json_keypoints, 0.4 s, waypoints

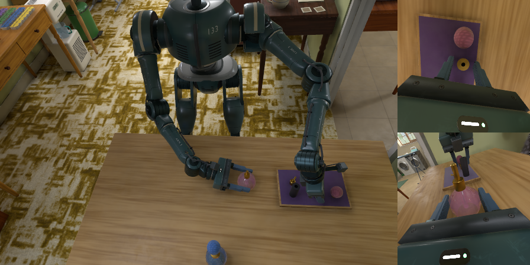R 555 183 41, 16 97 -21, 99 -16 0, 66. L 598 429 41, 6 38 -92, 99 -15 0, 46. Base. Camera 1007 136 956, -59 -13 -80, -7 99 -11
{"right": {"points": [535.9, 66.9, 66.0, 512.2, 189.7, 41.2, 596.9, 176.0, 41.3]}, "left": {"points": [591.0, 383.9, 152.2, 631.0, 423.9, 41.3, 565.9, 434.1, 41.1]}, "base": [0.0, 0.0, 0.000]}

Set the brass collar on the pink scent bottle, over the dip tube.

{"right": {"points": [536.0, 66.9, 66.0, 517.2, 188.8, 41.2, 592.0, 176.8, 41.3]}, "left": {"points": [591.1, 385.4, 139.0, 631.3, 425.5, 28.3, 566.1, 435.7, 28.0]}, "base": [-0.1, 0.2, 0.000]}
